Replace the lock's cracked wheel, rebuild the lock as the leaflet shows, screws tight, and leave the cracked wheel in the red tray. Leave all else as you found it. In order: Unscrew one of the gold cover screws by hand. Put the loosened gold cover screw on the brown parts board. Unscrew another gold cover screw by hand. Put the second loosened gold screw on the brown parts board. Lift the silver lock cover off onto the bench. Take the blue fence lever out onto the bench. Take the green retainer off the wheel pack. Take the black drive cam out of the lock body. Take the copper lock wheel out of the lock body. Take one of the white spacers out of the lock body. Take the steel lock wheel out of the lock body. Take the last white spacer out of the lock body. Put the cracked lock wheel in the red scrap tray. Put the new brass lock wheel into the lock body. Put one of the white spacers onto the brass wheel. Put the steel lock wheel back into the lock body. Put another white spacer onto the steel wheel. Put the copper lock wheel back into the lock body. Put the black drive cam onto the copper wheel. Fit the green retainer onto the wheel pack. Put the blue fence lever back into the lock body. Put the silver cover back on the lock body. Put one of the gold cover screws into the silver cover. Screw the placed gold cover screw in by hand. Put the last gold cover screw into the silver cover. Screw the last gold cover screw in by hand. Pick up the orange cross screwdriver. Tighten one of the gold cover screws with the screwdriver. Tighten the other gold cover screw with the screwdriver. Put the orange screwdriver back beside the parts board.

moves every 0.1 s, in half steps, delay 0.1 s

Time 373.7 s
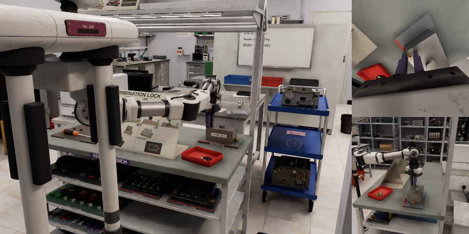C514 R546607615500600500566500575016e512562533

R500500500500384500500
R500500500500384500500e502492496
R500500500500384500500
R500500500500384500500
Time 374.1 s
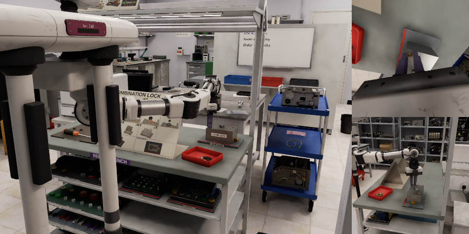C514 R546607615500600500484500599016e512560533

R500500500500384500500e502492496
R500500500500392500484
R500500500500432500500
R500500500
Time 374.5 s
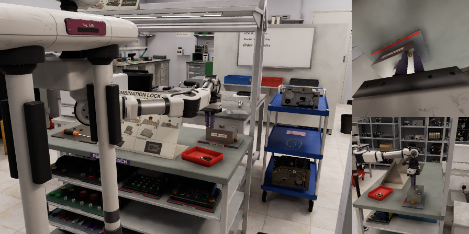C514 R546607615500600500417500556016e512559532

hold
hold
hold
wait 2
R500500500500548500500
